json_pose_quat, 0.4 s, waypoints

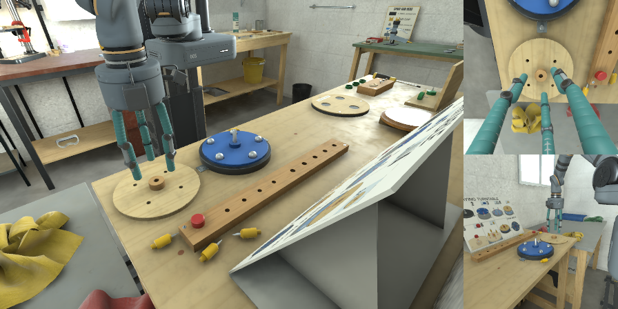R 482 -340 928, -1 1 -100, 72 69 0, 61. Base. Camera 911 -472 1213, -66 52 -54, 63 77 -3
{"arm": {"position": [0.482, -0.340, 0.928], "rotation": [0.004, -0.394, -0.919, -0.003], "gripper": 0.061}, "base": [0.000, 0.000, 0.000]}

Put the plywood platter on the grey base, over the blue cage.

{"arm": {"position": [0.483, -0.342, 0.927], "rotation": [0.000, -0.394, -0.919, 0.000]}}
